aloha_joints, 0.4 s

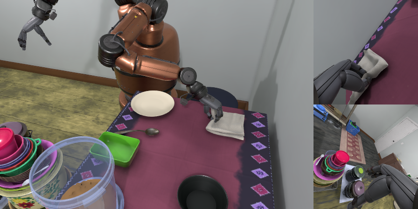R joints -37 49 -3 89 -63 37 80, 537 109 272, 0 0 -100, 100 0 0, 81, tips 13 -10 103, 18 89 104, 3 90 105, -11 90 102. L joints 32 92 -80 119 143 36 -42, -33 604 17, -8 8 -99, 66 -74 -12, 0, tips 12 -39 101, 13 -51 105, 3 -49 104, -11 -46 102. Torso joints 85. Camera 465 1132 617, -34 -73 -60, -90 44 -2
[0.554, 1.604, -1.403, 2.085, 2.501, 0.625, -0.733, 0.00, 0.012, -0.039, 0.101, 0.013, -0.051, 0.105, 0.003, -0.049, 0.104, -0.011, -0.046, 0.102, -0.653, 0.850, -0.057, 1.557, -1.102, 0.648, 1.391, 1.00, 0.013, -0.010, 0.103, 0.018, 0.089, 0.104, 0.003, 0.090, 0.105, -0.011, 0.090, 0.102, 0.085]

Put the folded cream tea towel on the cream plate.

[0.284, 1.751, -1.381, 2.301, 2.690, 0.608, -0.743, 0.00, 0.016, -0.060, 0.090, 0.016, -0.030, 0.097, 0.004, -0.040, 0.100, -0.011, -0.044, 0.102, -0.653, 0.850, -0.057, 1.557, -1.102, 0.648, 1.390, 1.00, 0.013, -0.010, 0.103, 0.018, 0.089, 0.104, 0.003, 0.090, 0.105, -0.011, 0.090, 0.102, 0.085]
